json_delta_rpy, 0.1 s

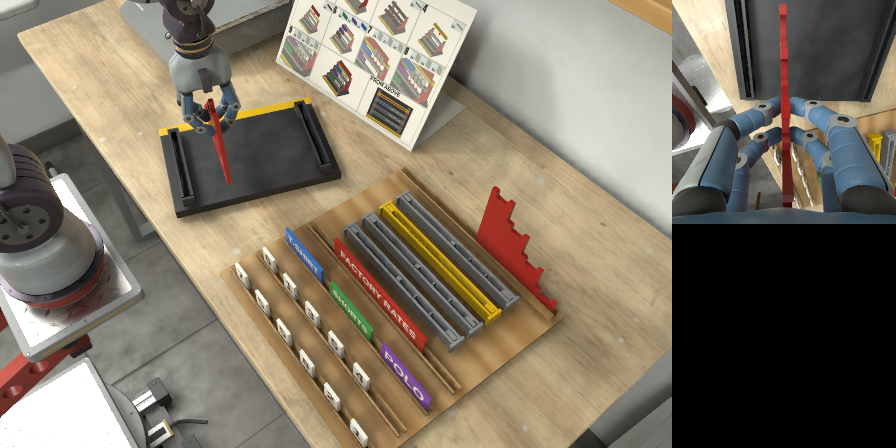R 618 -19 191, 1 -1 -100, 96 -29 1, 1, tips 18 -7 146, 18 10 146, -18 10 146, -18 -8 146. Base. Camera 332 -745 900, 36 47 -80, 79 -61 0

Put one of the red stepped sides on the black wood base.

{"arm": {"position": {"x": -15.0, "y": 15.8, "z": -4.1}, "rotation": {"roll": 0.1, "pitch": -0.1, "yaw": -0.9}, "grip": 0.00}}
